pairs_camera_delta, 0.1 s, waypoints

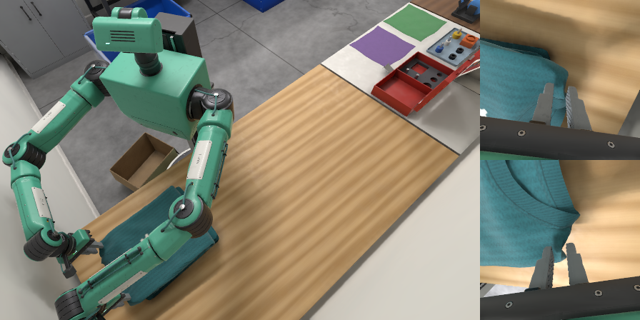R -508 312 1009, 28 33 90, -71 70 -3, 18. L -374 450 915, 24 35 90, -74 67 -6, 18. Base. Camera 1900, -7 -51 -86

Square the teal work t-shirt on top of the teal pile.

R: position x=+0 y=+0 z=+0 rotation rx=+0.5 ry=+0.2 rz=+0.4 | L: position x=-1 y=+1 z=+0 rotation rx=-0.9 ry=-0.2 rz=-0.3 | base forward=+0 left=+0 turn_left=+0.0
